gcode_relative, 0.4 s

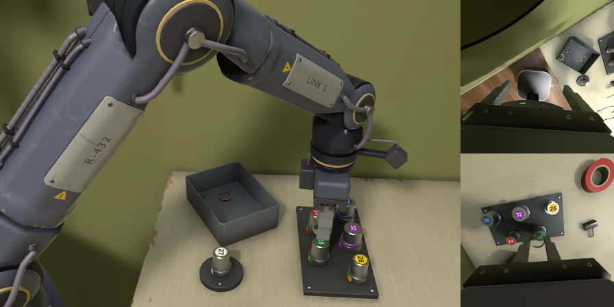R 492 -396 83, 0 0 -100, -87 -50 0, 30. L 445 -11 287, 0 0 -100, 0 -100 0, 110. Camera -46 -632 586, 66 52 -54, 62 -78 0

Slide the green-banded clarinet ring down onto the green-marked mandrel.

T1 G91 G1 X-3.4 Y-2.2 Z-10.7 A0.0 B0.0 C0.0 S0.0
